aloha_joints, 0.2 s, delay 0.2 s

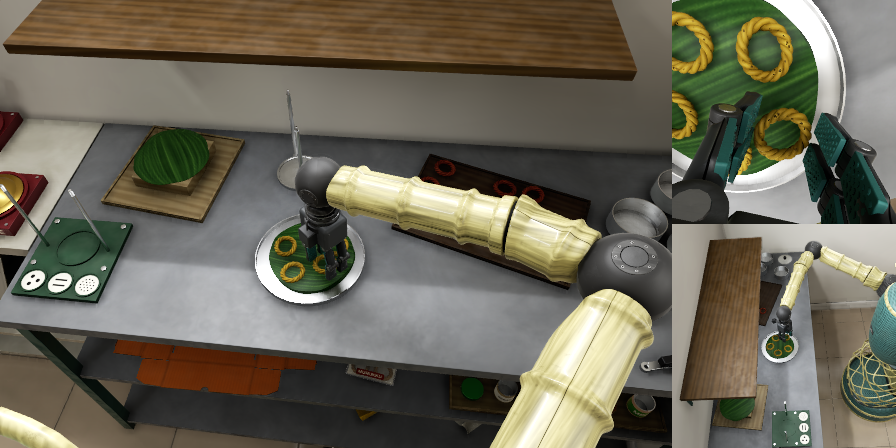R joints 103 35 75 105 -82 -79 111, 716 -62 64, 0 1 -100, -68 -73 -1, 50. Torso joints 517. Base. Camera 106 -189 958, 61 10 -78, 12 -99 -4
[1.799, 0.608, 1.301, 1.841, -1.426, -1.384, 1.942, 0.45, 0.517, 0.000, 0.000, 0.000]

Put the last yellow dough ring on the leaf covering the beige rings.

[1.787, 0.604, 1.283, 1.840, -1.441, -1.362, 1.944, 0.44, 0.517, 0.000, 0.000, 0.000]
